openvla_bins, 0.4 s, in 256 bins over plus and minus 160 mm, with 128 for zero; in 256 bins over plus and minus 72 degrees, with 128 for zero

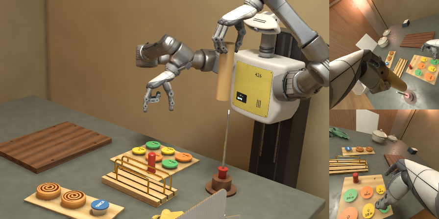R -24 -5 1852, 2 100 8, -96 4 -26, 59, tips 10 -1 134, 16 103 135, 7 47 80, -11 44 71. L 206 -199 1558, -6 94 34, 95 -5 32, 37, tips 14 -24 133, 26 -78 135, 6 -78 135, -11 -72 131. Base. Camera 822, 5 -94 -34

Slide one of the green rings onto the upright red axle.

149 197 100 119 140 131 145 128 128 128 128 128 128 128 128 128 128 128 128 190 117 99 128 125 126 55 128 128 128 128 128 128 128 128 128 128 128 128 128 128 128
